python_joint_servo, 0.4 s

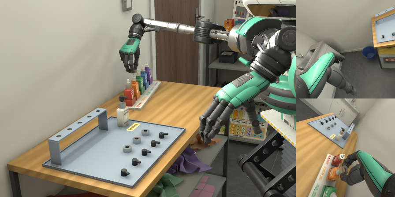R joints 89 71 -67 37 114 -95 -86, 468 -608 152, -1 0 -100, 59 81 0, 22, tips 15 28 124, 24 64 125, 7 66 125, -10 43 56, -22 41 51. L joints 1 69 47 133 80 -101 27, 371 363 274, 0 0 -100, -100 0 0, 96, tips 15 12 123, 21 -106 124, 4 -106 125, -13 -107 122, -28 -104 102. Torso joints 231. Base. Camera 653 1094 636, -14 -93 -34, -99 16 -3
right.servo_j([1.549, 1.240, -1.172, 0.641, 1.988, -1.658, -1.498])
right.gripper.move(0.022)
right.move_thumb(0.015, 0.028, 0.124)
right.move_index(0.024, 0.064, 0.125)
right.move_middle(0.007, 0.066, 0.125)
right.move_ring(-0.010, 0.043, 0.056)
right.move_little(-0.022, 0.041, 0.051)
left.servo_j([0.016, 1.210, 0.821, 2.326, 1.395, -1.759, 0.480])
left.gripper.move(0.096)
left.move_thumb(0.015, 0.012, 0.123)
left.move_index(0.021, -0.106, 0.124)
left.move_middle(0.004, -0.106, 0.125)
left.move_ring(-0.013, -0.107, 0.122)
left.move_little(-0.028, -0.104, 0.102)
torso.move(0.231)
base.move(0.000, 0.000, 0.000)

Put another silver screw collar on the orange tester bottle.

right.servo_j([1.539, 1.246, -1.172, 0.654, 1.989, -1.647, -1.498])
right.gripper.move(0.007)
right.move_thumb(0.016, 0.041, 0.121)
right.move_index(0.023, 0.059, 0.123)
right.move_middle(0.006, 0.059, 0.123)
right.move_ring(-0.011, 0.044, 0.055)
right.move_little(-0.021, 0.041, 0.051)
